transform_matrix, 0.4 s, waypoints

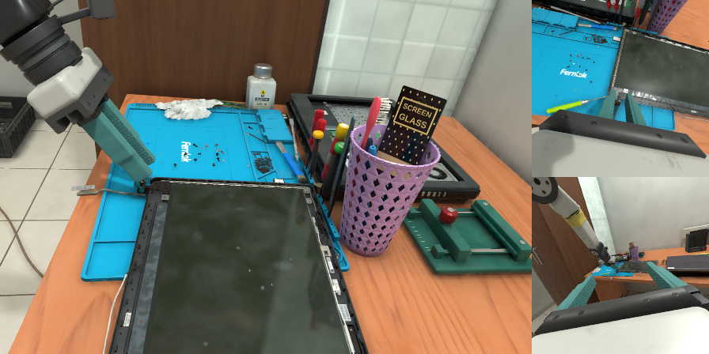R 562 -24 256, 30 95 -7, 95 -30 1, 110. L 657 516 52, 41 40 -82, 70 -71 0, 22. Camera 1041 243 343, -48 69 -54, 77 62 12
right matrix: 0.017 0.953 0.304 0.562 0.070 -0.304 0.950 -0.024 0.997 0.005 -0.072 0.256; gripper: 0.110
left matrix: 0.584 0.700 0.410 0.657 0.573 -0.714 0.402 0.516 0.574 0.000 -0.819 0.052; gripper: 0.022

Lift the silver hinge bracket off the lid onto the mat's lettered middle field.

right matrix: 0.016 0.953 0.304 0.562 0.069 -0.304 0.950 -0.025 0.997 0.006 -0.071 0.256
left matrix: 0.584 0.701 0.409 0.658 0.574 -0.713 0.404 0.516 0.575 -0.001 -0.818 0.050; gripper: 0.000
